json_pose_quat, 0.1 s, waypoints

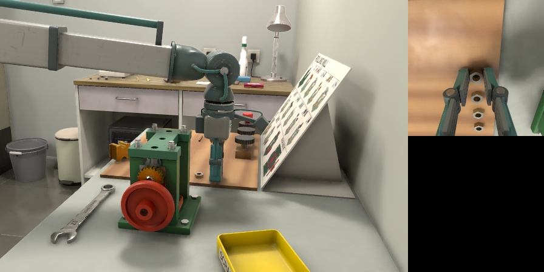R 857 218 23, 0 0 -100, -1 -100 0, 22. Base. Camera 931 -569 336, -13 95 -28, 99 14 3
{"arm": {"position": [0.857, 0.218, 0.023], "rotation": [0.002, -1.000, 0.003, 0.001], "gripper": 0.022}, "base": [0.000, 0.000, 0.000]}

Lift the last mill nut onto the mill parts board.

{"arm": {"position": [0.857, 0.217, 0.023], "rotation": [0.000, -1.000, 0.002, 0.001], "gripper": 0.027}}
